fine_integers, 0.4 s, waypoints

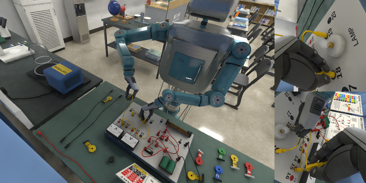R 492 -219 188, 44 -12 -89, 25 97 0, 4, tips 13 35 125, 24 54 127, 7 54 125. L 490 -79 63, 40 16 -90, -41 91 -2, 3, tips 14 -37 124, 23 -55 125, 6 -57 126. Base. Camera 986 91 793, -65 -33 -68, -52 85 8
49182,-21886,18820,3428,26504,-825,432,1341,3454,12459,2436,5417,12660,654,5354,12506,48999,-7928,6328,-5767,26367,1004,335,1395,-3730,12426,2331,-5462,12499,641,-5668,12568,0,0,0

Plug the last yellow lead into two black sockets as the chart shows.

50275,-21327,18383,3431,26509,-824,0,1549,4348,12229,2239,4712,12423,638,5122,12407,48991,-8023,6481,-5820,26373,1210,2012,1530,-2958,12450,2371,-6477,12569,622,-6455,12545,0,23,-1
